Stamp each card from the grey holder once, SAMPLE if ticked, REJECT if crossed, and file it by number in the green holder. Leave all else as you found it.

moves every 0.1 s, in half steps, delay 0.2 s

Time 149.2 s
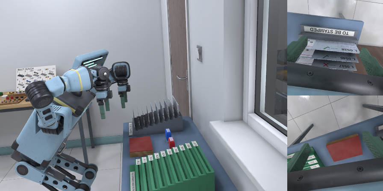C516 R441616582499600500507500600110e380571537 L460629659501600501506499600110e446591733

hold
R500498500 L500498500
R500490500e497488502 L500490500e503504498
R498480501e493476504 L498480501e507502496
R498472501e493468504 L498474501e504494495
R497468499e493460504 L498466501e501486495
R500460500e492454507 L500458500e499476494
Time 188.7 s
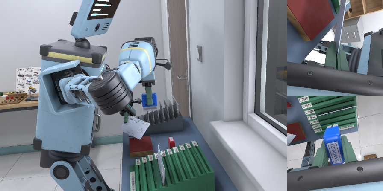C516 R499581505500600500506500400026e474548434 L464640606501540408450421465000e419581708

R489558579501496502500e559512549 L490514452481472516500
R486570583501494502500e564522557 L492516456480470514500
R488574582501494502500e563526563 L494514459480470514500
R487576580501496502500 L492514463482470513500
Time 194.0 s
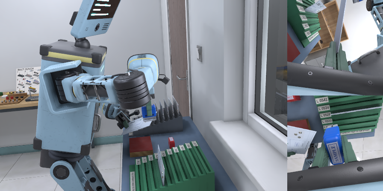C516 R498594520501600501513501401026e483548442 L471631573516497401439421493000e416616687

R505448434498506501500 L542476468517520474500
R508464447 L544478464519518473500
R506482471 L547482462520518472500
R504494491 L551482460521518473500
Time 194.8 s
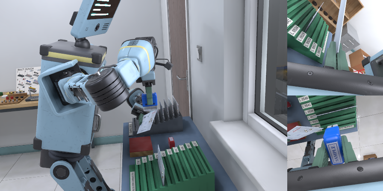C516 R500580503500600500506500400026e471545433 L491622557492526404411454495000e460610677

L567498441523510472500
L570504437526508473500
L571512432526504473500
L573520426526504473500
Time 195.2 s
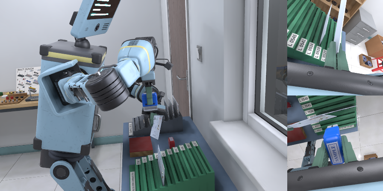C516 R500580503500600500506500400026e471545433 L505621545491544411403475497000e479604662

L569530428525502476500
L562538435523498479500
L544542453517498485500
R498500501 L525538471509498492500
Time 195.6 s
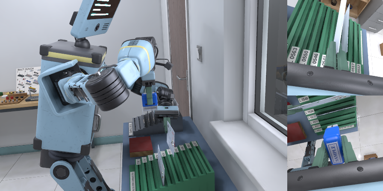C516 R500580503500600500506500400026e471545433 L520627529499562421400495497000e490598641

R498500501 L510524489
hold
L501500502
L500500500
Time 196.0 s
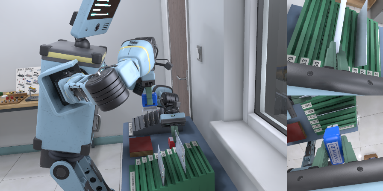C516 R500580503500600500506500400026e471545433 L525633523503567425400500495000e491598635

L500502500502500499500
L503508501
L503512501
L501518502
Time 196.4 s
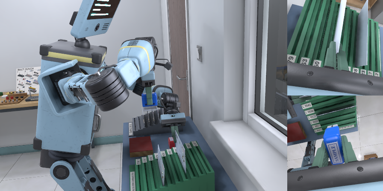C516 R500580503500600500506500400026e471545433 L525633524504567426400501495000e491598635

L500520504
L499516505
L500512504502498499500
L501512502504498500500
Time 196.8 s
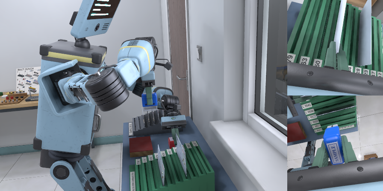C516 R500580503500600500506500400026e471545433 L526637524504567426400501495000e490599635

L499512498507500500500
L500514496
L500516496504500500500
L501516497
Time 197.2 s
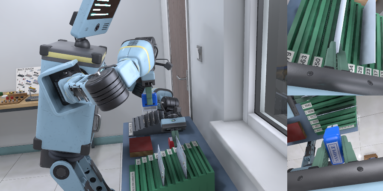C516 R500580503500600500506500400026e471545433 L526640524504570428400501495000e490599634

L502510499
L498506501
hold
L500500500
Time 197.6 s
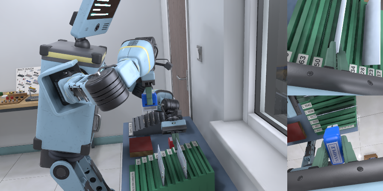C516 R500580503500600500506500400026e471545433 L526643524505571429400501495000e490600633

hold
L500500500500500500512
L500500500
hold
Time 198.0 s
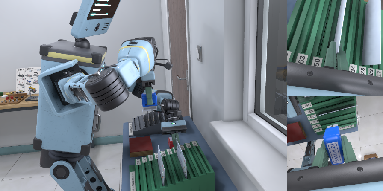C516 R500580503500600500506500400026e471545433 L526643524505571429400501495009e490600633

hold
L499498503
L499482514
L500462528e511478533
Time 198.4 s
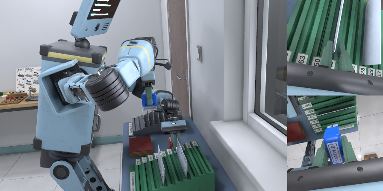C516 R500580503500600500506500400026e471545433 L526643524505571429400501495013e490600633

L499448538
L497446546498502501500
L496456563493502504500
L497470581487502505506
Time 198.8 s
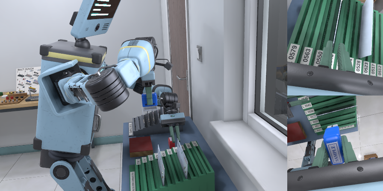C516 R500580503500600500506500400026e471545433 L525633532504570429400501495013e491595642

L495484594482504506500
L494488599480504505500
L493492602481502504500
L494494606483500503500
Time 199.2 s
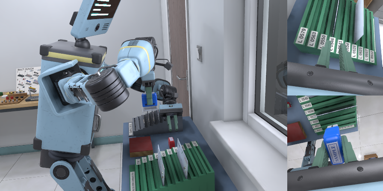C516 R500580503500600500506500400026e471545433 L524628552500561421400497497019e484597661

L493496605485500502500
L492496603488500500500
L492496603490500499500
L493494605492500498500
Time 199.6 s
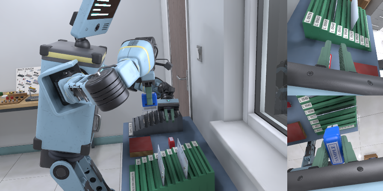C516 R500580503500600500506500400026e471545433 L523626575500552415400495497019e470598679

L491494606495500499500
L489494607496500498500
L488496605499498498500
L488496605501498497500
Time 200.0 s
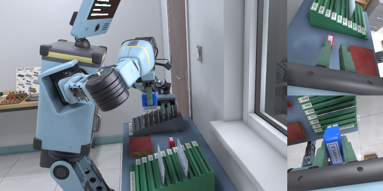C516 R500580503500600500506500400026e471545433 L521625598501548412400497497019e457595692

L488494605502500496500
L488494605505498497500e455458538
L486496606507498496500
L485498607510498497500
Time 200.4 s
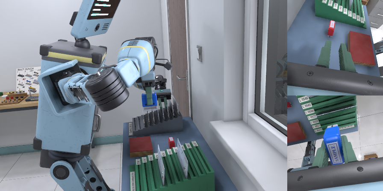C516 R500580503500600500506500400026e471545433 L518624622504549413400500495019e445588701

L484500605512498497500
L485500607512500497500
L483500608514500496500
L482504606517500497500
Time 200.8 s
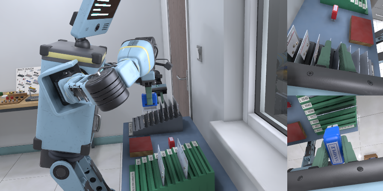C516 R499580503500600500506500400026e471545433 L515624646507556417400503494019e436579707

L480510607520500498500
L482514602521500499500
L485518584516500500500
L490522557510500501500
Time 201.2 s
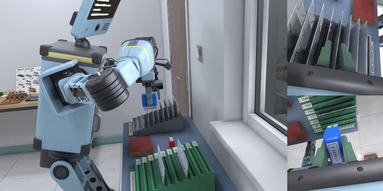C516 R500580503500600500506500400026e471545433 L511625669508567426400506494019e430572709

L494516529
L498506508
L500500500
hold
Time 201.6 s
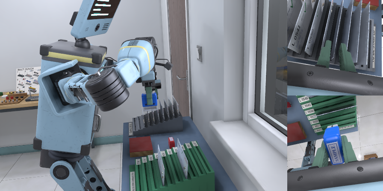C516 R500580503500600500506500400026e471545433 L509629677508570429400506494019e430572710

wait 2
L501522497
L502546496
L502558499501500502500
L501558502
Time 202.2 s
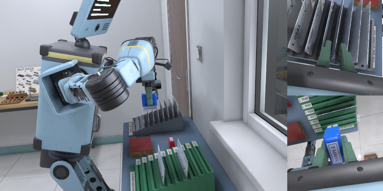C516 R499580503500600500506500400026e471545433 L509632677508570429400506494019e431574709

L500550500
L500536500
L498520501
hold
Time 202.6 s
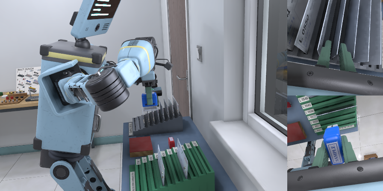C516 R500580503500600500506500400026e471545433 L510643677508570429400505494019e433579707

L500500500
L500500500500500500482
hold
hold
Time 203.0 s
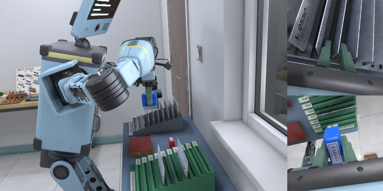C516 R500580503500600500506500400026e471545433 L510645677508570429400505494019e433580707

hold
hold
L500498500
L500494500
L500478500
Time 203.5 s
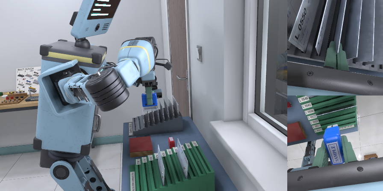C516 R500580503500600500506500400026e471545433 L510645677508570429400505494000e433580707

L497460499
L497442499
L497430495
L496418481499498503500
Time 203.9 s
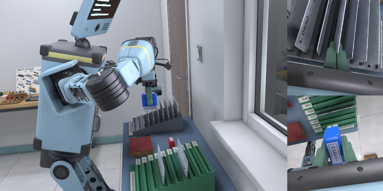C516 R500580503500600500506500400026e471545433 L509637677508570429400505494000e431575709

L492410463498496508500
L486418441497496514500
L482430422497494518500
L479446410494492522500
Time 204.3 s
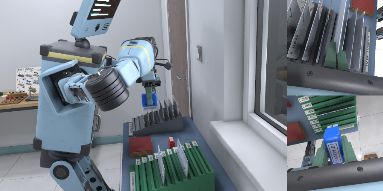C516 R500580503500600500506500400026e471545433 L507618669505570429400500492000e428568711

L478460404491490524500
L477474395490490527500e515504498
L476484393489488528500e519510496
L475496396484486528500
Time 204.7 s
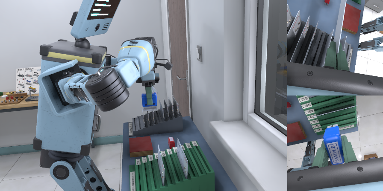C516 R500580503500600500506500400026e471545433 L502609648498567426403481486000e429567710

L473506397482484529500
L474512401482484529500
L475514408481484527500
L475520415480482526500
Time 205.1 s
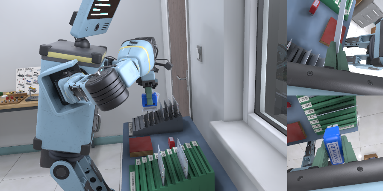C516 R500580503500600500506500400026e471545433 L496610625493557418412458479000e433573709

L475522424479480524500
L476526428479480524500
L475528435478480522500
L475530443479478520500
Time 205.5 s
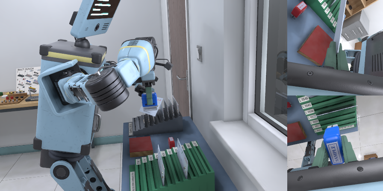C516 R500580503500600500506500400026e471545433 L491614607495542409425438475000e435580707

R499502503 L476530449479478520500
R495512519 L477530453479478520500
R492524537500498500500 L477532458479476520500
R491540555 L476532463479476520500
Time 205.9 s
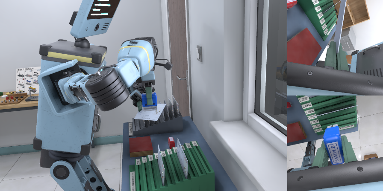C516 R499581504500600500506500400026e472545434 L485621595506527404441423475000e432588704

R490554569500498500500 L474534469481476518500
R489562574501496502500e558512547 L473534474481474516500
R490566573501494502500e558514554 L472534477480474517500
R489568572500494500500e558522558 L471534478480474517500
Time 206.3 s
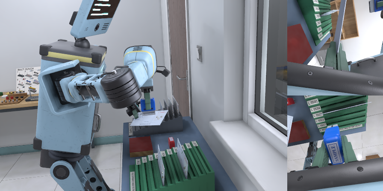C516 R497592518499600500508500400026e483547443 L480628588521514403457412478000e424598700

R489570572502494499500e555528560 L471534482481472516500
R486572571503494501500e550534564 L470534485484472516500
R484572570 L468534489484472516500
R483570569502498499500 L466536494483470515500
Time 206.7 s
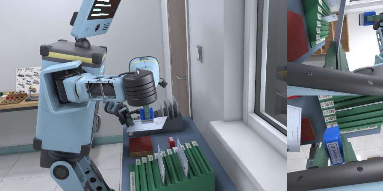C516 R494608534499600500513500401026e496553456 L474636584540504408473405484000e405610691

R481568570503498498500 L465538495483470515500
R476566573 L463538496484470516500
R476564573501500497500 L463540501484472516500
R472562575 L463546504486472515500
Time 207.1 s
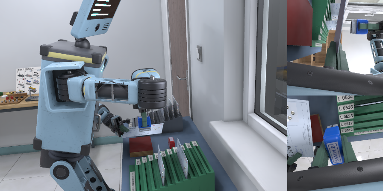C516 R490623550500600501514501401026e504563473 L467644583559499420487401492000e380614675

R472560577502502499500 L464548503488474514500
R471556576502504499500 L473546502492482510500
R472556577500506500500 L485544502497490507500
R473552576498508501500 L495538503499496503500
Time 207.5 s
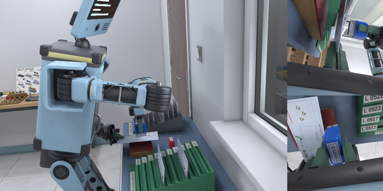C516 R483637567501600502512502401026e508573493 L459654584573499432498400500000e365613658

R475548568498508501500 L498530501
R483538550 L500516500
R490528529498502501500
R496516512
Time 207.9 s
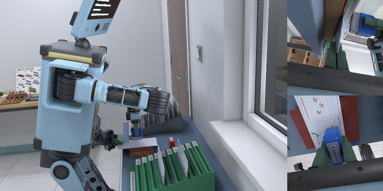C516 R478647582501600500508500400026e506581509 L459660584575499433499400500000e365615655

R499506503500502500500
hold
hold
hold
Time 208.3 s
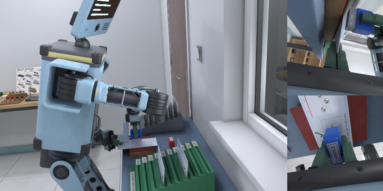C516 R478649583501600500506500400026e505583511 L459660584575499433499400500000e365615655

hold
R503514505
R505530509
R501536506e495512508
R501534502
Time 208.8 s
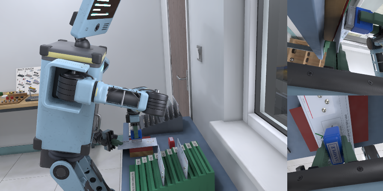C516 R478653584500600500506500400026e504585512 L459660584575499433499400500000e365615655

R500530500
R500532500
R500522500
hold
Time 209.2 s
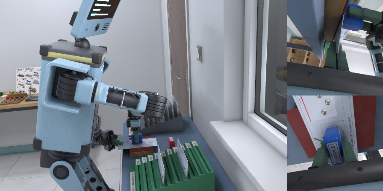C516 R478659584500600499506499400026e503587513 L459660584575499433499400500000e365615655

hold
R501490497
R501468497
R501454495502500499500
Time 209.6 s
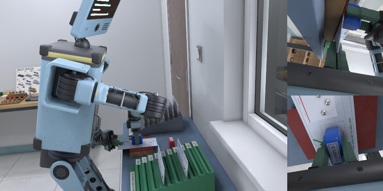C516 R478658584501600500506500400026e504586513 L459660584575499433499400500000e365615655

R505452485502498496500 L500498500
R514450461504494495500 L502482499
R522450436505492492500 L502462499502502499500
R528448423505490492500 L506452494503510493500
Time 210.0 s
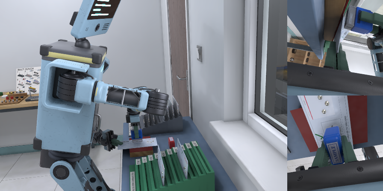C516 R480648580503600502508501400026e506580507 L459659584575499433499400500000e364614655

R532446420504490495500 L511450491503516486500
R533444419502490499500 L518450491507522480500
R530442422500492500500 L522452489510526478500
R531438423500494500500 L525456487511528475500
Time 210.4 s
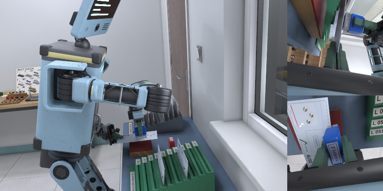C516 R486636563506600506516504401026e507570486 L461648582566495425490401497000e369614665

R529436424498496501500 L526458485511528475500
R526432426498500504500 L527460484511526475500
R522430428496500505500e465446425 L530464484512524474500
R521426429496502505500e461446430 L534464482512526474500e602504546
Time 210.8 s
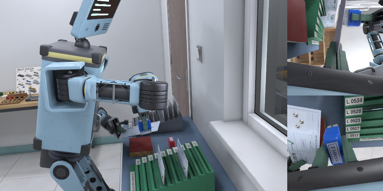C516 R493621546505600505519504402026e501560466 L466639579548492413470405493000e386616677

R517426431496504505500 L535466481513524476500
R514426429496506505500 L540468481515524475500
R509426429495508503500 L541468478515524475500
R507426430497510502500 L544468476515522475500
